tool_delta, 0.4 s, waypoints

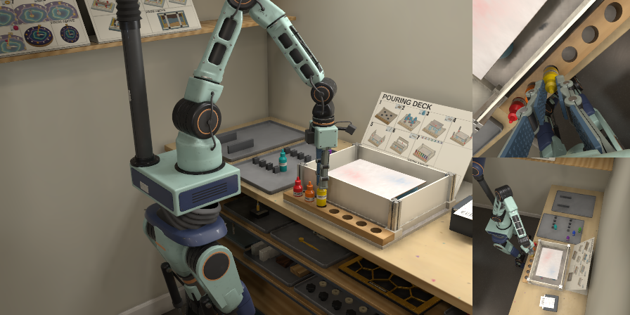R 234 668 1465, 0 100 1, 14 1 -99, 18. Base. Camera 1647, -1 37 93, 100 4 0

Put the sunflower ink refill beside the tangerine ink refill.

R501501510500500500492 B500500500
